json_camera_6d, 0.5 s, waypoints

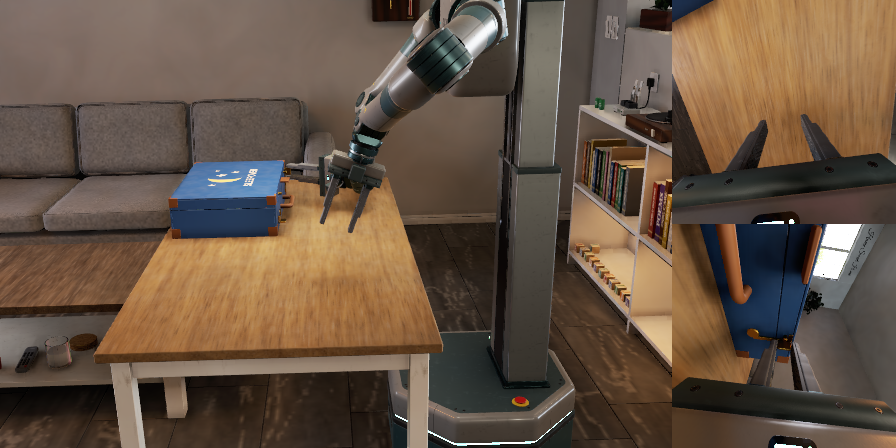R -145 -172 2415, -87 -13 47, -3 -95 -32, 25. L 3 -3 1792, -32 90 29, 95 30 11, 60. Base. Camera 701, -2 -95 -32
{"right": {"position": [-0.145, -0.172, 2.415], "rotation": [-0.489, 0.290, -0.822, -0.028, -0.948, -0.318], "gripper": 0.025}, "left": {"position": [0.003, -0.003, 1.792], "rotation": [-0.015, -0.315, 0.949, 0.947, 0.299, 0.114], "gripper": 0.060}, "base": [0.000, 0.000, 0.000]}

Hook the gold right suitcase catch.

{"right": {"position": [-0.145, -0.174, 2.414], "rotation": [-0.489, 0.287, -0.823, -0.020, -0.948, -0.319], "gripper": 0.042}, "left": {"position": [0.003, -0.003, 1.791], "rotation": [-0.015, -0.316, 0.949, 0.947, 0.300, 0.114], "gripper": 0.060}, "base": [0.000, 0.000, 0.000]}
